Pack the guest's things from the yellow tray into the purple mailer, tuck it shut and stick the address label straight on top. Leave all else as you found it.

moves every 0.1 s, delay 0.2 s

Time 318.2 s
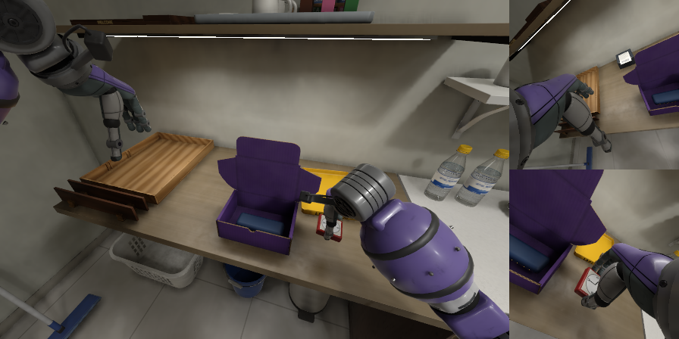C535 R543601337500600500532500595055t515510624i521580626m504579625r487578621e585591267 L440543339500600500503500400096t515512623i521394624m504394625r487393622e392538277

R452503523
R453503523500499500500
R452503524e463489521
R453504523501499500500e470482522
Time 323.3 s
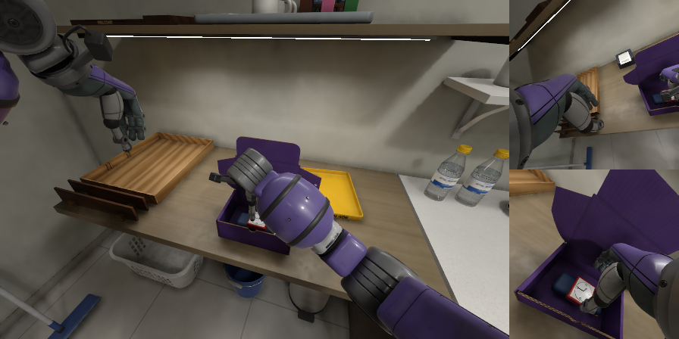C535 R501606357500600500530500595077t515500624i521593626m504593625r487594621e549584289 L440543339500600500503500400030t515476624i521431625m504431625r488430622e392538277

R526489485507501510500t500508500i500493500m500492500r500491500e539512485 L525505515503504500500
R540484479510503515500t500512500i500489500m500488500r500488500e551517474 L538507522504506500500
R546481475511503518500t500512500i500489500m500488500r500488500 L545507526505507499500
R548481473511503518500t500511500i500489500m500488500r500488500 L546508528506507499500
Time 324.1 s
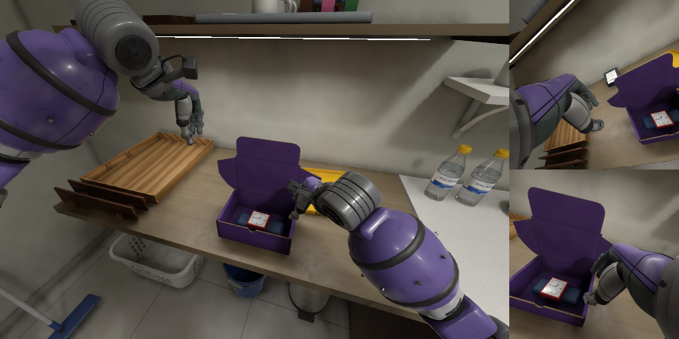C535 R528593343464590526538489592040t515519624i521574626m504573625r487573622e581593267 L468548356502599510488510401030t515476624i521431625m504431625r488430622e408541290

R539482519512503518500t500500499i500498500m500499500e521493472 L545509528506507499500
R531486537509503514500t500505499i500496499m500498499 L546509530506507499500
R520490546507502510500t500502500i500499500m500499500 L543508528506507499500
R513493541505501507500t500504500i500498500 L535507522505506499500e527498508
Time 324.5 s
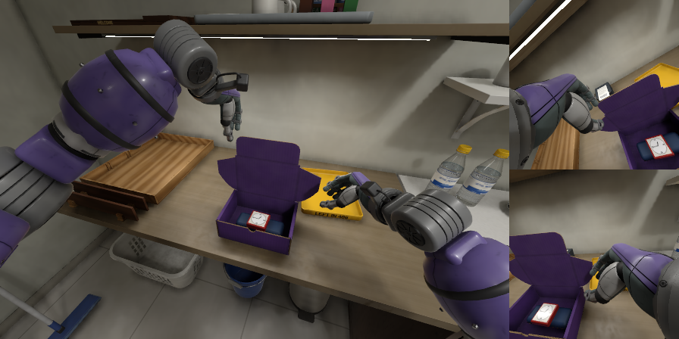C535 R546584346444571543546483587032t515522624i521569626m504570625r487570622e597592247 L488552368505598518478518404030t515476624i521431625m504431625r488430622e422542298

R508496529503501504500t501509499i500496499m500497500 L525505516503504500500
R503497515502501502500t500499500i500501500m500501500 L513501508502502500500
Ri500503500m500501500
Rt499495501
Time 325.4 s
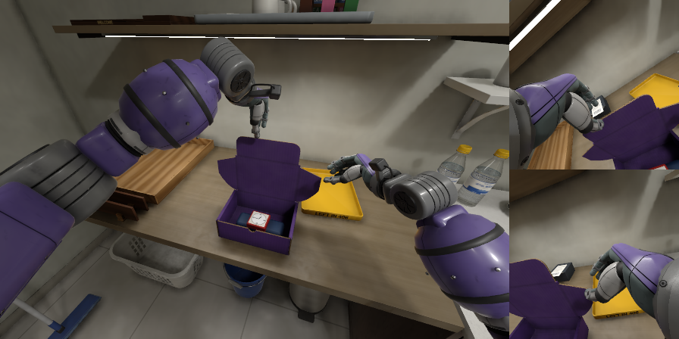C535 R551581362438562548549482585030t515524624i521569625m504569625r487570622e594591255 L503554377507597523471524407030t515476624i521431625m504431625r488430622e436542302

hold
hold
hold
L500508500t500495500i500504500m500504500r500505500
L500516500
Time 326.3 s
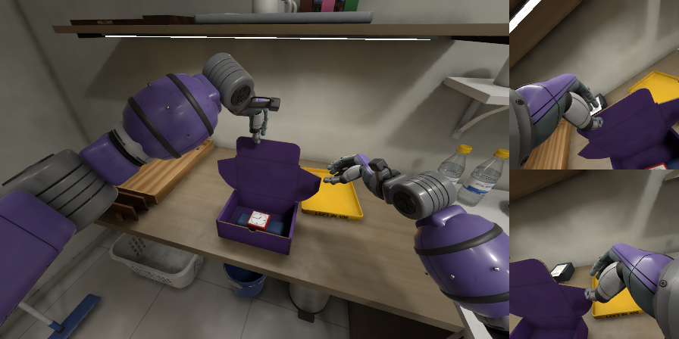C535 R551581362438562548549482585030t515524624i521569625m504569625r487570622e594591255 L503560377507597523471524407021t515471624i521435625m504435625r488435622e435545301

L501507499t500496500i500504500m500504500r500505500
L500502500t500496500i500504500m500504500r500505500
Lt500496500i500504500m500504500r500505500
Lt500495500i500504500m500504500r500505500
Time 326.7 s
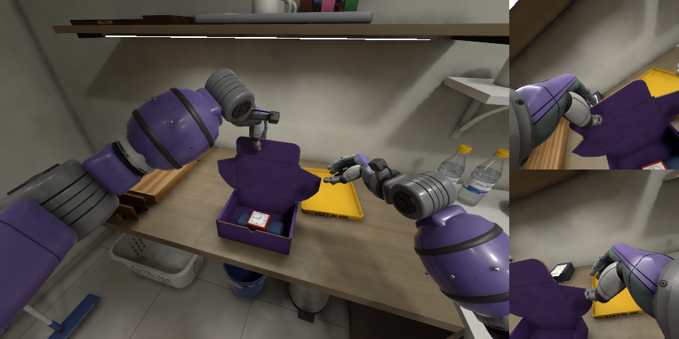C535 R551581362438562548549482585030t515524624i521569625m504569625r487570622e594591255 L503565377507597523471524407011t515466624i521440625m504440625r488441622e435549301

Lt499495500i500504500m500504500r500506500
L500500500501500499500t499495500i500504500m500504500
L498501496506500498500t500500499i500505500m500504500r500500499
L496502491512500497500t500500499i500505500m500504500
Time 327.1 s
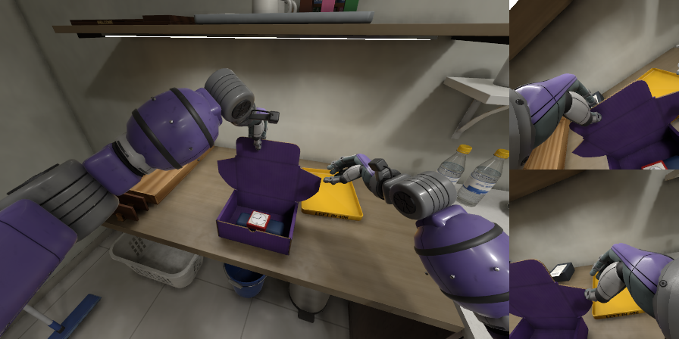C535 R551581362438562548549482585030t515524624i521569625m504569625r487570622e594591255 L503565377507597523471524407002t515462625i521444625m504445625r487446623e435549301

L495504488515500495500t501489497i500503499m500501499r501503499
L496505488516500495500t501481494i499506497m500502498r500503499
L496507487517500495500t502474490i499509495m500504497
L496509486517500494500t502478491i499511495m500506497r501505498e481526482
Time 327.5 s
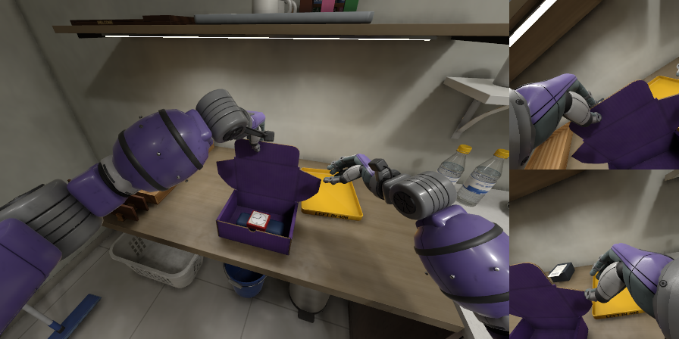C535 R551581362438562548549482585030t515524624i521569625m504569625r487570622e594591255 L502566374512591540473542413000t515461625i521447626m504447625r488446622e428555297

L495511486517500494500i499512494m501508496r501507497
L495513487516500495500t502480492i499513494
L496515488516499495500
L496518490516499494500
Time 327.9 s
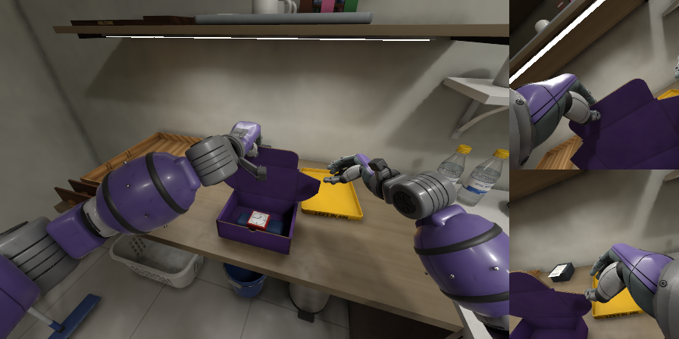C535 R551581362438562548549482585030t515524624i521569625m504569625r487570622e594591255 L500567369520576562477565428000t515458624i520445625m504445625r487444623e420566290

L497521492516500494500
L497524494516499495500t503480491i500512495m500507497r501506498e502535472
L498526496516499495500
L498525498516500494500
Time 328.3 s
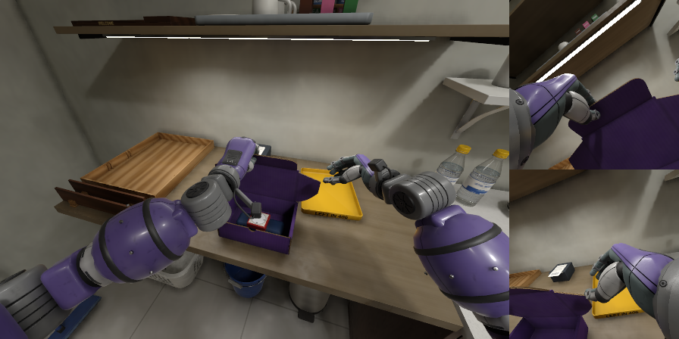C535 R551582362438562548549482585030t515524624i521569625m504569625r487570622e594591256 L499571365525556579483583447000t515457624i520445625m505445625r487444623e417580280

L498524498514500495500
L499521499511500496500
L500515500506500498500
hold
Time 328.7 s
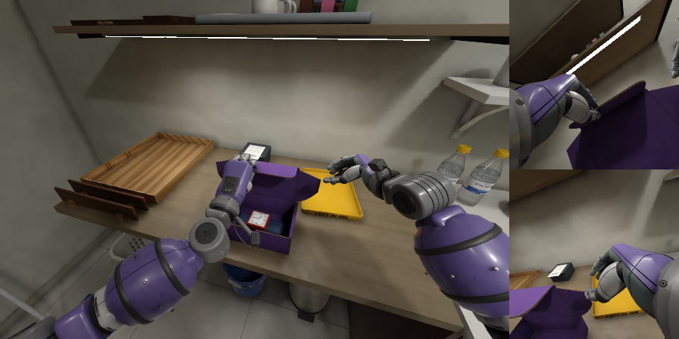C535 R551581362438562548549482585030t515524624i521569625m504569625r487570622e594591255 L498578363528534590489594468000t515459624i520446625m504445625r487446622e421594268

hold
Lt502478491i500511496r501503499
Lt501483494i500508497m500505498r501502499
Lt500494498i500503499m500502499r500501500
Lt500501500i499500500m500499500r499500500
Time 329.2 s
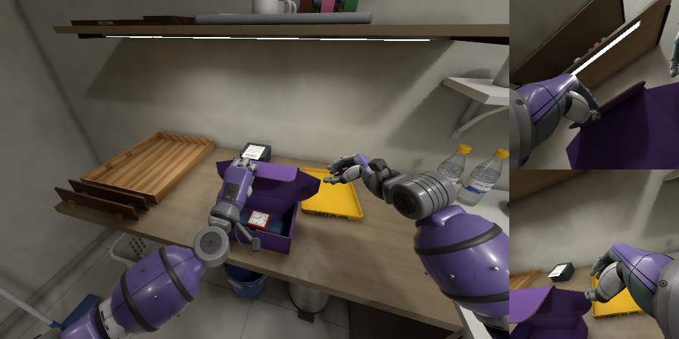C535 R551581362438562549549482585030t515524624i521569625m504569625r487570622e594591255 L498580363528530591490596472000t515459624i520445625m504445625r487446622e424597265

Lt500501500i499499500m500499500r500499500
Lt500501500i500498500m500498500r500498500
Lt500502500i500498500m500498500r500498499
Lt500507500i500495500m500495500r500493499
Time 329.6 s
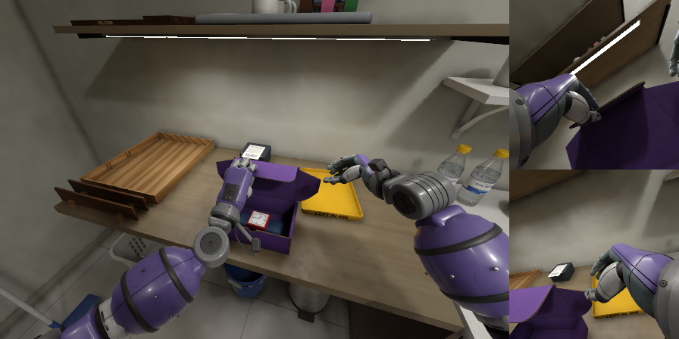C535 R551581362438562548549482585030t515524624i521569625m504569625r487570622e594591255 L498580363529530591490595471003t515461625i520443626m504443626r487444623e424597265

Lt500512499i500488499m500489499r501487499
Lt500513500i501486499m500487499r501488499
Lt500509500i501487499m500488499r501492500
Li501492499
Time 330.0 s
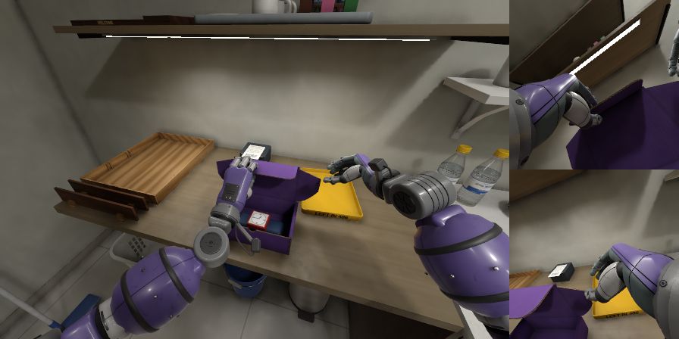C535 R551581362438562549549482585030t515524624i521569625m504569625r487570622e594591255 L498580363529531591490595471020t515469624i520433625m504434625r487434622e424597265

Li500499500
L500500499i500505501m500503501r500502500
L495497491i500507501m500506501r500503500
L489493482499500499500r500504499
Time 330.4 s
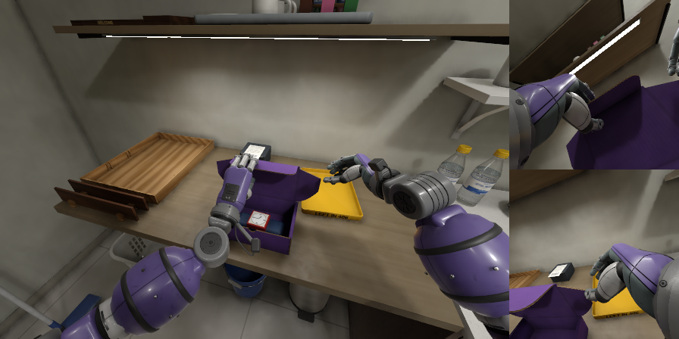C535 R551581362438562549549482585030t515524624i521569625m504569625r487570622e594591255 L498581363528531591490595471036t515475625i521424624m504424625r488427622e424597265

L482486480493502496500i500504500e472492491
L477480483487505494500i500503500e462479498
R500500500 L474477488481508492500i500501500r500501500e455466505
L474476494477509490500e455455509
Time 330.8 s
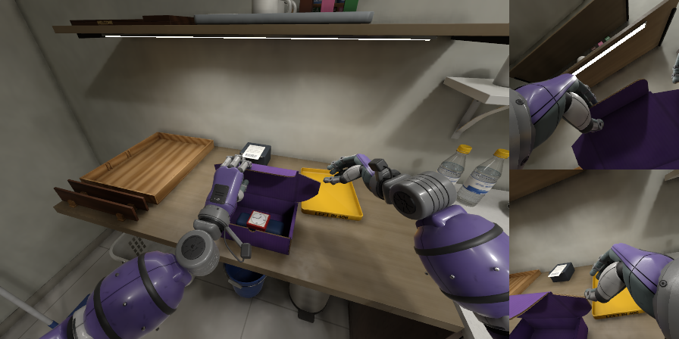C535 R551581362438562548549482585030t515524624i521569625m504569625r487570622e594591255 L492576355532536588493593464030t515476625i521431625m504430626r488430621e417595261

L475477498475510489500i500499500r500499501e457448509
L475477500475510489500e461444505
L476486507475509489500e469446503
L477493516476509489500e478450505
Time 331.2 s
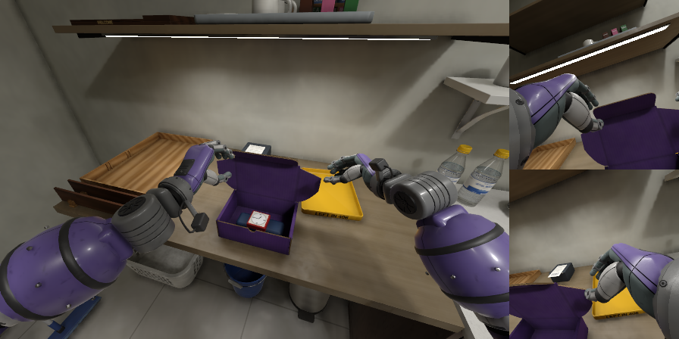C535 R551581362438562549549482585030t515524624i521569625m504569625r487570622e594591255 L482566352550557566498576435030t515476625i521431625m504430626r488430622e397577264

L479503527478508490500
L484512533482507492500
L488513532486506494500
L493511524490503496500
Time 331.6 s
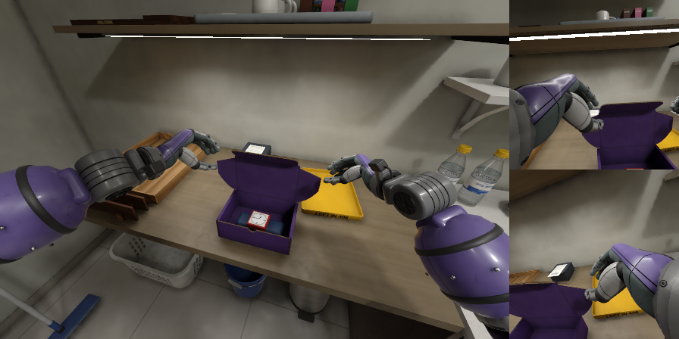C535 R551581362438562548549482585030t515524624i521569625m504569625r487570622e594591255 L473566359565566537498550414030t515476625i521431625m504430626r488430622e388556267

L495509518493502497500
L496509516494502497500
L495508518495501498500
L494510521494501498500
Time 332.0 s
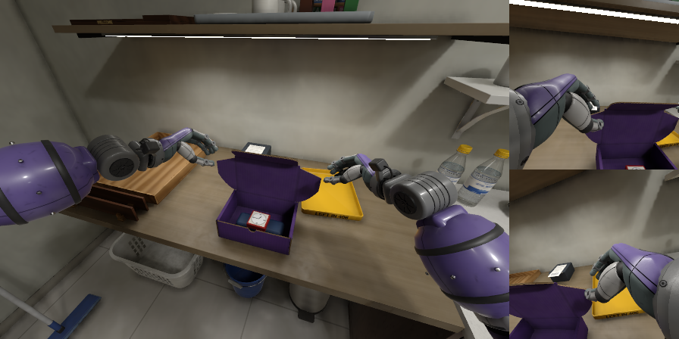C535 R551581362438562549549482585030t515524624i521569625m504569625r487570622e594591255 L470570369571566524496538408030t515476625i521431625m504430626r488430622e390544274

L492516529491503496500
L491521536489505495500
L492520533490504495500
L494515526492503496500
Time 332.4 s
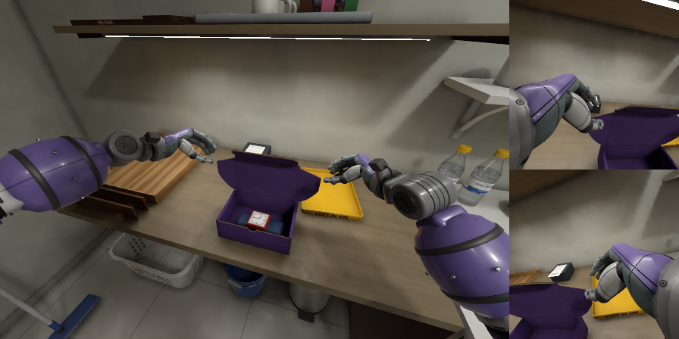C535 R551581362438562548549482585030t515524624i521569625m504569625r487570622e594591255 L467576380575565514494527404030t515476625i521431625m504430626r488430622e397548281

L496509515495501498500
hold
hold
hold
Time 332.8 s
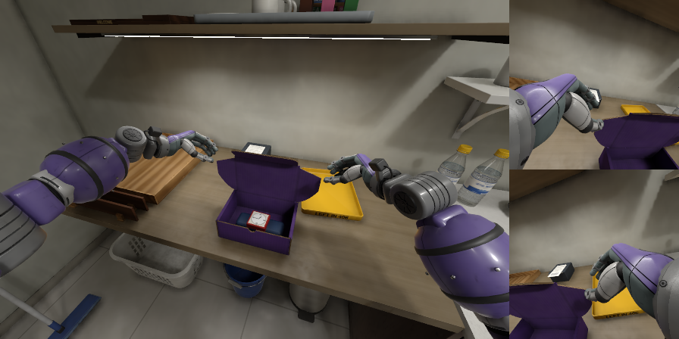C535 R551581362438562548549482585030t515524624i521569625m504569625r487570622e594591255 L465581389579562504491518402030t515476625i521431625m504430626r488430622e412554290

hold
hold
hold
Le503505500
Le506511499
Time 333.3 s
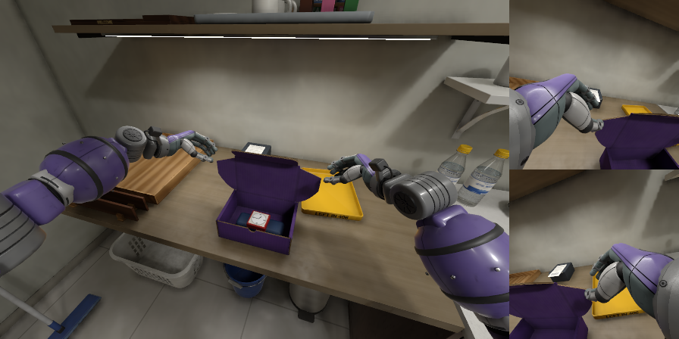C535 R551581362438562548549482585030t515524624i521569625m504569625r487570622e594591255 L465581389578562504491518402030t515476625i521431625m504430626r488430622e412554290

Le507513499
Le507513500
Le507513500
Le508512500
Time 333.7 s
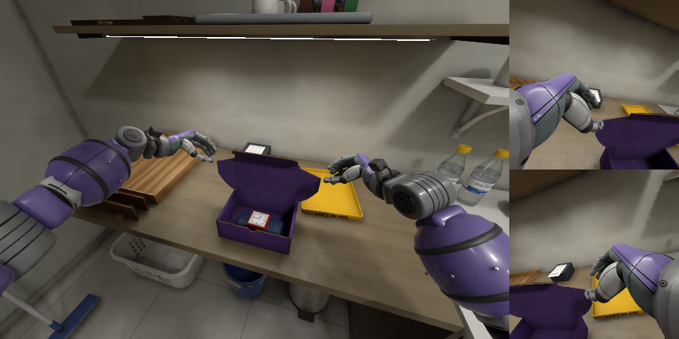C535 R551582362438562548549482585030t515524624i521569625m504569625r487570622e594591255 L465581389578562504491518402030t515476625i521431625m504430626r488430622e414558290

R498501500t500505500i500496500m500496500r500496500 L502502499t500495500i500505500m500505500r500505500e508513499
R492506502501500500500t500506500i500495500m500495500r500495500 L506506496501500500500m500506500r500506500e505515496
R487511504i500495500m500495500r500495500 L511511494t500494500i500505500m500506500r500506500e502515494
R486511504501500499500t500505500i500495500m500495500r500495500 L512511495501500499500t500495500i500505500m500506500r500506500e500511495
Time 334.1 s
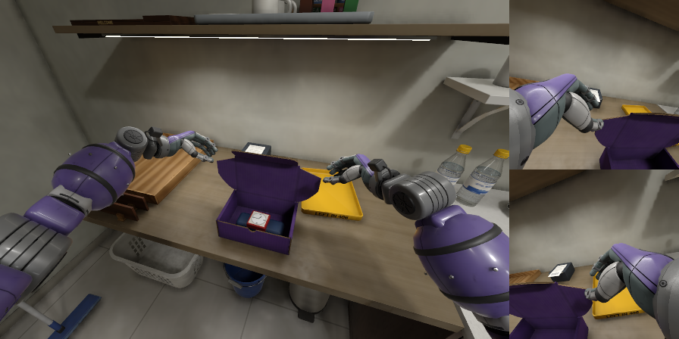C535 R550582362438562549549482585026t515527624i521568625m504568625r487568622e594591255 L466582389578562505492518402026t515473625i521433626m504433626r488432622e417563290

R487511504t500504500i500495500m500495500r500495500 L513511496t500496500i500505500m500506500r500506500e501509496
R488511504t500504500i500495500m500495500r500495500 L512511496t500495500i500506500m500506500r500506500e502507497
R491507503t500505500i500495500m500495500r500495500 L510508497t500495500i500506500m500506500r500506499
R495503501t500505500i500495500m500495500r500495500 Lt500495500i500506500m500506500r500506499
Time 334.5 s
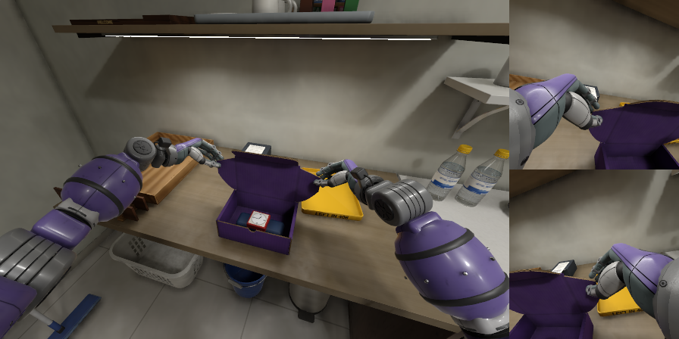C535 R545587363439562549549481585014t515533624i521561625m504561625r487561622e589594256 L471587386579561505492519402013t515468625i521439626m504440626r488440622e418569288

Rt500505500i500495500m500495500r500495500 Lt500495500i500506500m500506500r500506500
Rt500505500i500494500m500495500r500495500 Lt500495500i500506500r500505500
Rt500505500i500494500m500495500r500495500 Lt500498499i500503499m500502499r500504500
Rt500506498i500497499m500499499r500494500 Lt501489496i499505497m500503498r500502499
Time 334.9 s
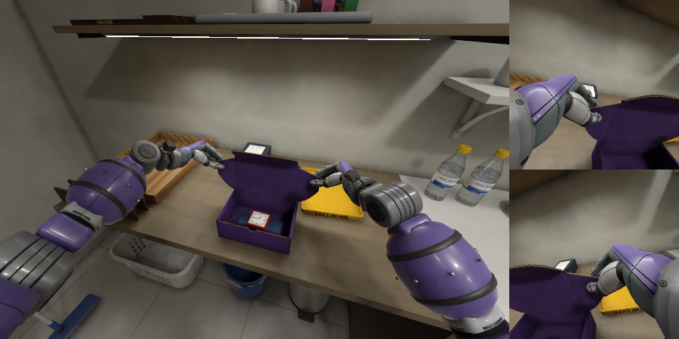C535 R543588364439562549549481585003t515538625i521555626m504555625r487556622e587596256 L473588386579561505492519402001t515463625i521446626m504447626r487446622e418570287

R499501499499502501500t501514494i499494496m501497497r501497499 L500501499500497500500t502481492i499510495m500505497r500503499
R497501497498507501500t502522490i499490494m501496497r501496498 L500501496498492501500t502477490i499510494m500506497
R496501494498513501500r501496498 L499500493497487501500r501503499
R495500493497516502500i499489496m500495498r501496498 L499500491497484500500i499512495m501507496r501504498
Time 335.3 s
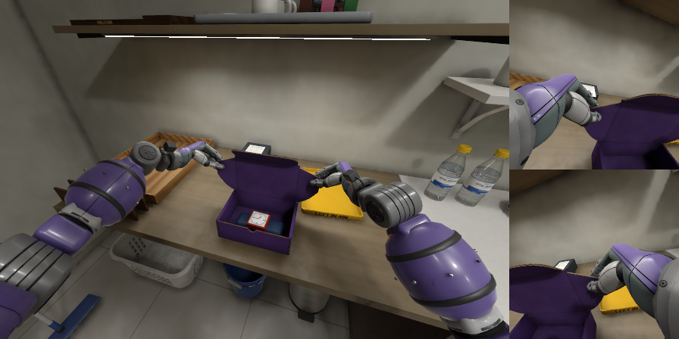C535 R542588364439562550551482584000t515539624i521553625m504554625r487553622e586596256 L473588385578562508495519402000t515461624i521448625m504448625r487448622e418570286

R494500492496517502500 L500500490496483500500t502480492
R494500493496517503500 L502500490494483499500i498511496
R493500494495517504500 L504500490493484499500
R491500494493516506500 L505499490492484498500
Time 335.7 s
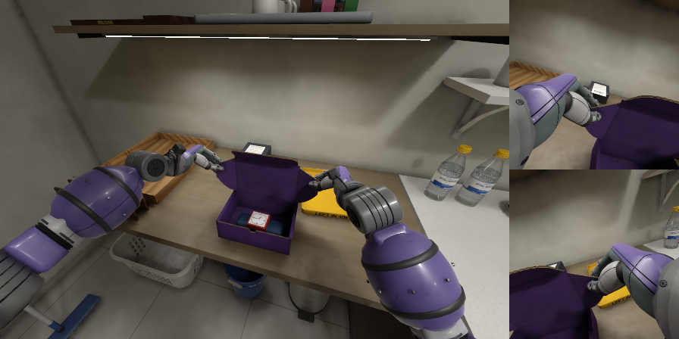C535 R541589361451563560570487570000t515540624i520553625m504554625r487554622e575602256 L473588382574564522518513402000t515461624i522448625m504448625r487447622e409571281

R490500494493515507500e474501512 L505500491491484498500
R489500494493515507500e481497514 L506500491490484498500
R489500495494515507500e486495515 L506500490490485497500
R488501496496515508500e488495514 L507500490491485495500
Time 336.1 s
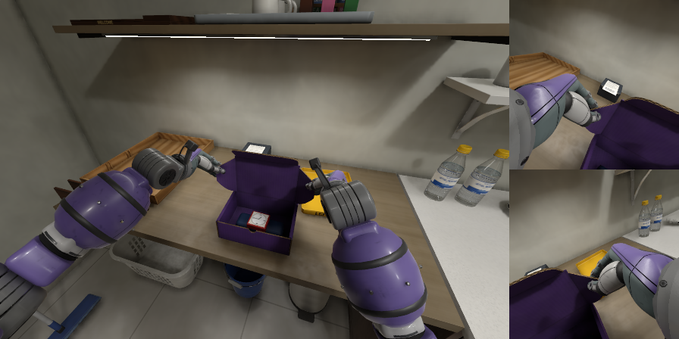C535 R538588358461565565585499552000t515540624i520553625m504554625r488554622e562605260 L474588378569565532541502409000t515461624i520448625m504448625r487448622e410575278

R488501496497515509500e489495513 L508501491492485494500
R487502496497515510500e488495513 L508502491492484493500
R487502497498514510500e486496510 L509502491493485492500
R488503498500514510500e481499505 L509502491494486491500t502478491m500506498
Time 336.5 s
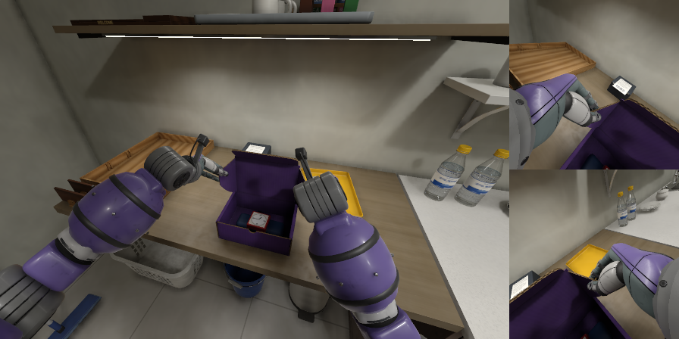C535 R534588356469565570594513530000t515540624i520553625m504553625r488553622e557603266 L476588374565565540560488421000t515461624i520448625m504448625r487449621e414579279

R487503498502514510500e477501501 L510503491495486490500
R487504498503513510500e477502498 L511504491496486489500
R487504499504512510500e478502497 L511504492497487489500
R487504500504511510500t503522491i501491496r500497499e481501496 L511504493497489489500
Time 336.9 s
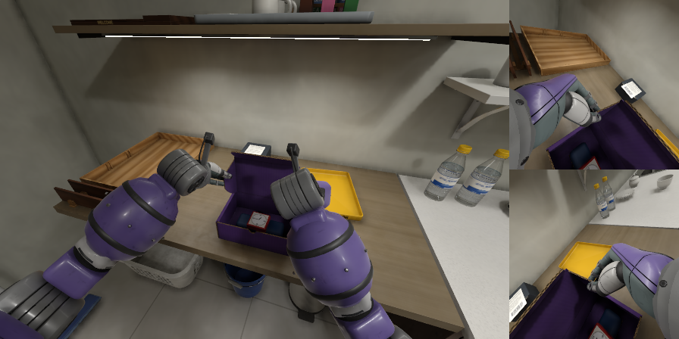C535 R529589355476559577596526509000t515538624i520552625m504554625r488553622e549602268 L479589371563560550574474437000t514462624i520449625m504447625r487448622e420583279

R489504501504508508500e485501497 L510504495498492490500i500509496
hold
R495501502501499503500i499492497 L507502499
hold
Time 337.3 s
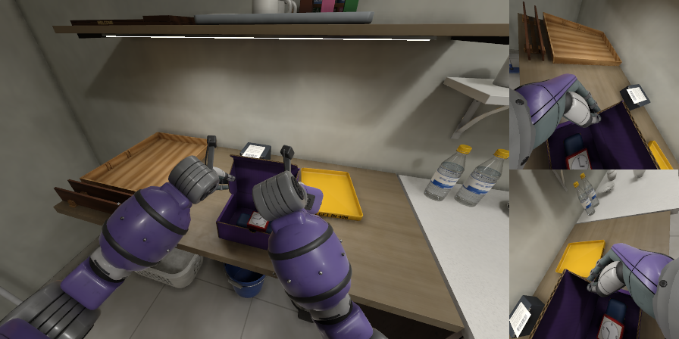C535 R526590355484553583593535495002t514537624i522552625m504556625r487554622e541603267 L481590369560553559579465450002t513464625i520449625m504445626r487446622e425587277

Lt505476491i500508497
hold
R496502500503497502500t504523491r501494497 L504503497500502496500
R494508494508497501500 L502508491505502494500
R493513488513497500500 L500514486510503492500
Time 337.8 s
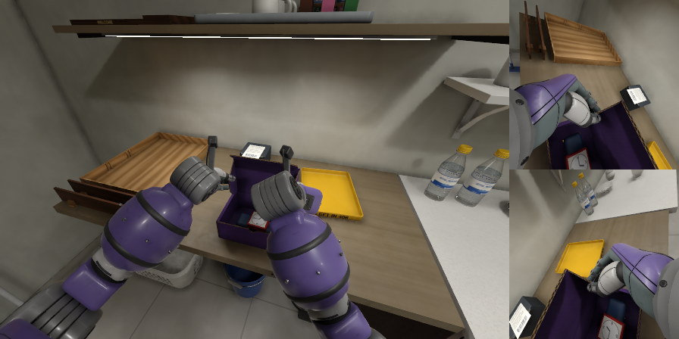C535 R526590355484553583593536495002t514537624i521553625m504556625r487555623e540603267 L481590369560553560580465451002t513463625i520448625m504445626r487446622e426588277

R492517486515497499500 L500518483513503492500
R491520486516497499500 L500521483513503491500t506476491m501511495r501507497e487519463
R492523486516496499500 L499524484513503491500e489517462
R492526487515496498500 L499526485513503492500
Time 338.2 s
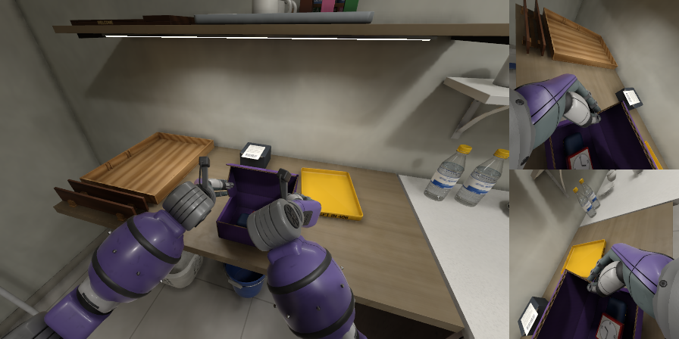C535 R525594350485540591594533501002t514537624i521552625m504556626r487555622e544608257 L479593364563540566577468445002t513463625i520448625m504444627r487445623e422594267

R492527489515496497500e519505475 L500527487513504493500
R493524492512498496500t506523491i499493497m500490496r501494497e514502484 L500525490511505495500t507476491i500507498m500513494e509516466
R495514496504501495500e500501495 L500516495505505499500e506509481
R496506499497504494500 L500507499500505503500e496500496
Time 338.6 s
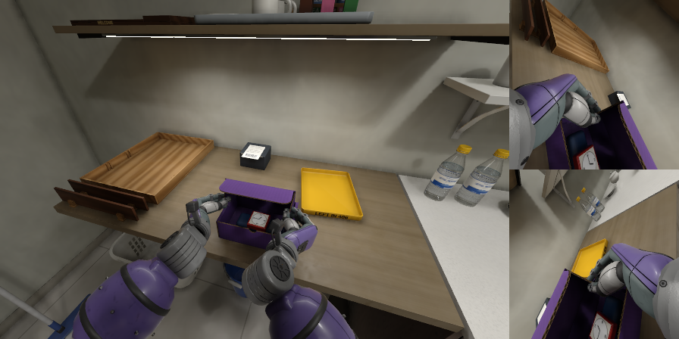C535 R523602345486518597596526509002t513538624i522552625m504557626r487554622e552611244 L478601359567518572574475437002t512463625i521448625m505444627r487445623e420602251

R497503500494506493500t507521492i499491497m501490495r500497498 L500504501499506504500
R498501500494507493500 L500502501499506504500t508476491i499508497m499513493
R499501500494507494500 L500502501498506505500
R499501501494507494500t505519492i498489496m501492496r500501501 L500502501498506505500
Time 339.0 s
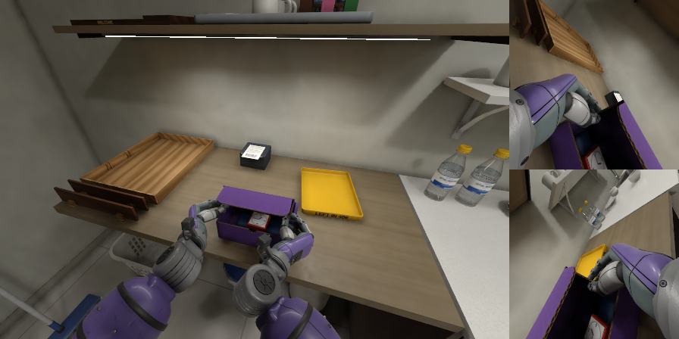C535 R523605343496517598599516501000t515540624i522554625m503555626r488552620e548612244 L477604357570515570571482432002t513463625i522448626m505444627r487447622e420604246

R500501501495507493500 L499502501498506504500
R500501502496505494500 L499502501498505504500
R499501502497502497500
R500502502
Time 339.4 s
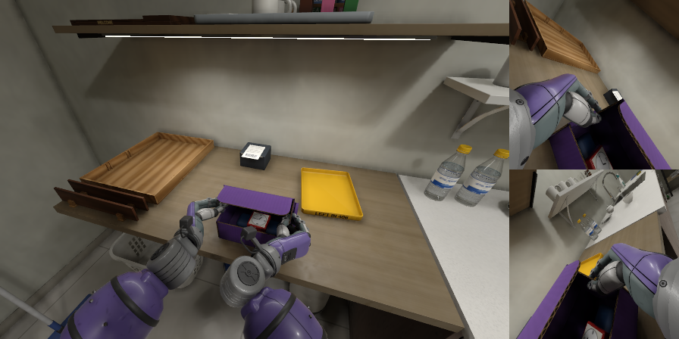C535 R524604342510523597599505488000t515541624i521554626m503555626r488552620e541611247 L476604358573520566568488428002t514464625i522448626m502445627r487449621e416601248

Lm502511495r500500501
R500502502
hold
Rt504514494i500491496 Lt504485495i499505498m501507497
Rt504512496i500492497m501494497 Lt500497500i500501500m500501500r500500499
Rt504510496i500493497 L500501501t500501500i500499500m500499500
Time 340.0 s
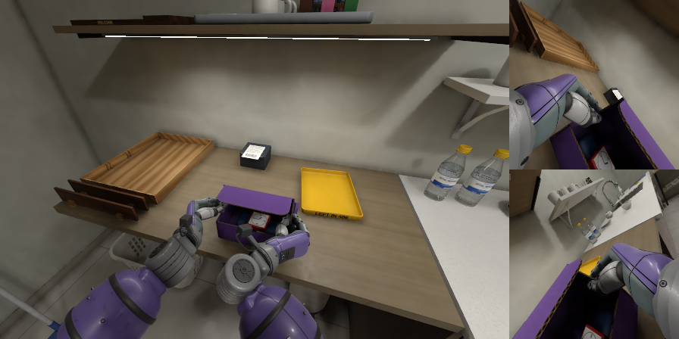C535 R524604342513525596599503486000t515541624i521554626m503555626r488552621e540610248 L476604358573522565568489427002t515464625i522447626m503445626r488452621e415601248

Rt503509497i499494498r500501500 Lt500501500i500499500m500498500r500498500
Rt503508497m500495497 Lt500501499i500498499m500497499r500497500
Lt500501499i500498499r500496500
Rt502507498i499495498 Lt500506499i500489500m500492499r500489501
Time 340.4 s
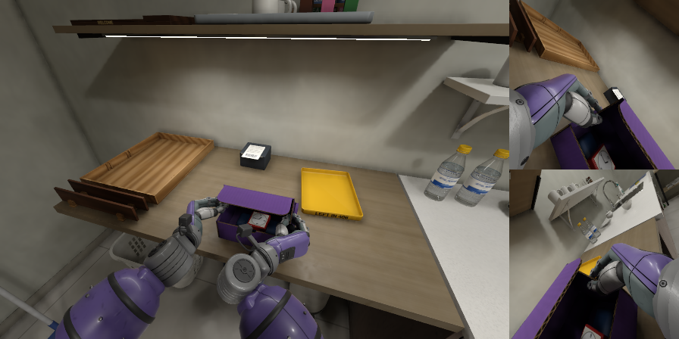C535 R524604343513525596599503486000t516541624i521554626m504555626r488552621e540610248 L476604358574523564567488427007t515467625i522445626m503444627r488451620e414600249

Rr500501501 Lt500511499i499483499m500488499r500483501
Ri500495498m501496498 Lt500515500i499482500m501486500r500480501
Lt500516500i499484500m501484500r500480501
Rr500499500 Lt500514500i500488500m501486500
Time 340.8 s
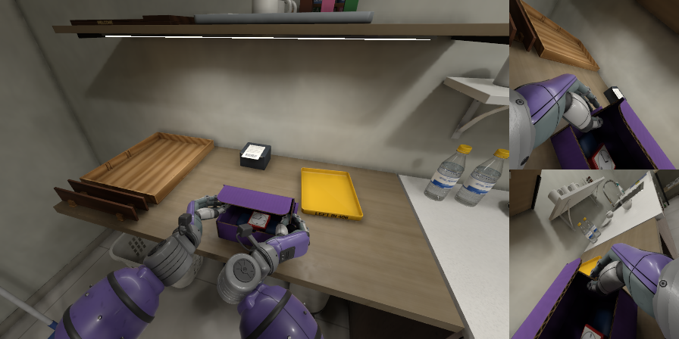C535 R524604343513525596599503486000t516540624i521554625m503554625r488553621e540610248 L476604358574523563567488426026t515474624i522433625m503434625r488437621e414600249

Lt500507500r500489500
hold
hold
L500501500r500499500
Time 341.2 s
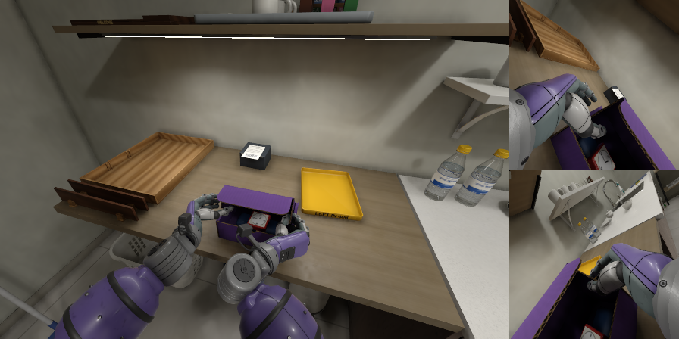C535 R524604343513526596599503486000t516540624i521554625m504554625r488553621e540610248 L476604358574523563567488426054t515488624i521419625m504419625r488421622e414600249

hold
Rt501506498
hold
L499499496
L496496486
L493493476500501500500
